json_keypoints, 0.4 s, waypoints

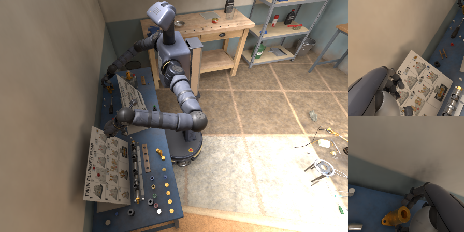R 593 -313 861, -1 0 -100, 91 -41 0, 40, tips 15 19 124, 24 74 126, 6 74 125, -10 40 66, -21 39 60. L 420 460 1153, 0 0 -100, -88 48 0, 23, tips 17 -21 106, 16 -73 108, 6 -44 74, -10 -40 66, -21 -39 60. Base. Camera 220 984 1860, -11 -62 -77, -98 22 -4
{"right": {"points": [593.4, -313.2, 981.1, 565.2, -301.0, 861.3, 620.3, -325.7, 861.0], "thumb": [14.8, 19.0, 124.3], "index": [23.5, 74.4, 125.6], "middle": [6.0, 74.4, 125.3], "ring": [-9.9, 40.5, 66.4], "little": [-21.4, 39.5, 59.7]}, "left": {"points": [419.7, 460.7, 1273.3, 401.3, 470.6, 1153.2, 438.9, 450.2, 1153.4], "thumb": [16.8, -20.6, 106.3], "index": [16.4, -73.2, 107.9], "middle": [6.4, -43.7, 73.8], "ring": [-9.8, -40.4, 66.0], "little": [-21.1, -38.8, 59.9]}, "base": [0.0, 0.0, 0.000]}

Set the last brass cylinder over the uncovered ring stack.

{"right": {"points": [593.4, -313.4, 975.4, 566.1, -301.5, 855.4, 619.9, -325.7, 855.3], "thumb": [14.9, 20.9, 124.3], "index": [23.6, 71.9, 125.6], "middle": [6.0, 72.4, 125.2], "ring": [-10.0, 40.7, 65.8], "little": [-20.8, 39.5, 59.0]}, "left": {"points": [419.3, 460.4, 1273.2, 400.7, 470.4, 1153.1, 438.5, 449.9, 1153.3], "thumb": [16.9, -20.7, 106.3], "index": [16.3, -72.7, 107.6], "ring": [-9.8, -40.4, 65.7], "little": [-20.9, -38.7, 59.9]}}
